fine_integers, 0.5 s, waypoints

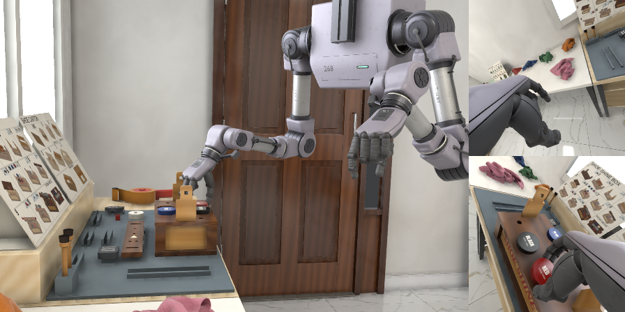R 389 -299 121, -3 0 -100, 100 4 -3, 55, tips 15 11 124, 24 81 125, 5 81 125, -12 42 56, -28 39 51. L 380 300 294, 0 0 -100, -100 0 0, 38, tips 15 -10 124, 24 -82 125, 5 -44 74, -11 -40 66, -27 -38 59. Base. Camera 1228 884 438, -63 -77 -12, -77 63 2
38904,-29886,12051,-21625,-22546,351,5470,1488,1130,12434,2357,8084,12528,500,8115,12525,-1167,4185,5631,-2760,3945,5084,37975,30023,29374,-22168,22212,-27,3786,1477,-1019,12396,2371,-8239,12545,500,-4372,7419,-1129,-3986,6593,-2707,-3774,5947,0,0,0

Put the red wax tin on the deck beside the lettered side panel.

39756,-30361,14299,-21623,-22544,354,7390,1478,204,12434,2475,9133,12530,500,9117,12521,-1150,3987,6482,-2733,3750,5834,37978,30025,29379,-22169,22213,-25,3812,1421,-985,12396,2411,-8203,12527,500,-4372,7429,-1155,-4031,6514,-2715,-3787,5935,0,-1,0
